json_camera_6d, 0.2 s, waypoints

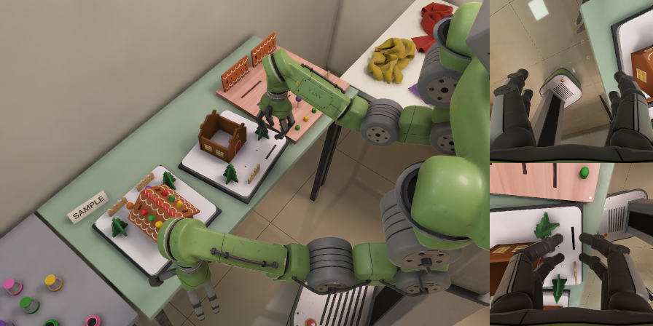R 92 -105 1288, 1 58 81, 84 44 -33, 24, tips 18 -20 146, 18 20 146, -18 20 146, -18 -20 147. L -114 283 974, 0 56 83, -43 -75 51, 126, tips 18 74 147, 18 -74 147, -18 -74 147, -18 74 147. Base. Camera 1100, 0 -56 -83
{"right": {"position": [0.092, -0.105, 1.288], "rotation": [0.548, -0.682, 0.484, 0.836, 0.439, -0.328], "gripper": 0.024, "thumb": [0.018, -0.020, 0.146], "index": [0.018, 0.020, 0.146], "middle": [-0.018, 0.020, 0.146], "ring": [-0.018, -0.020, 0.147]}, "left": {"position": [-0.114, 0.283, 0.974], "rotation": [-0.904, 0.355, -0.240, -0.428, -0.749, 0.506], "gripper": 0.126, "thumb": [0.018, 0.074, 0.147], "index": [0.018, -0.074, 0.147], "middle": [-0.018, -0.074, 0.147], "ring": [-0.018, 0.074, 0.147]}, "base": [0.000, 0.000, 0.000]}

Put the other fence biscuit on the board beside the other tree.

{"right": {"position": [0.152, -0.196, 1.351], "rotation": [0.587, -0.664, 0.463, 0.810, 0.478, -0.340], "gripper": 0.024, "thumb": [0.018, -0.020, 0.146], "index": [0.018, 0.020, 0.146], "middle": [-0.018, 0.020, 0.146], "ring": [-0.018, -0.021, 0.146]}, "left": {"position": [-0.114, 0.282, 0.974], "rotation": [-0.906, 0.348, -0.241, -0.423, -0.748, 0.512], "gripper": 0.126, "thumb": [0.018, 0.074, 0.147], "index": [0.018, -0.074, 0.147], "middle": [-0.018, -0.074, 0.147], "ring": [-0.018, 0.074, 0.147]}, "base": [0.000, -0.001, 0.000]}
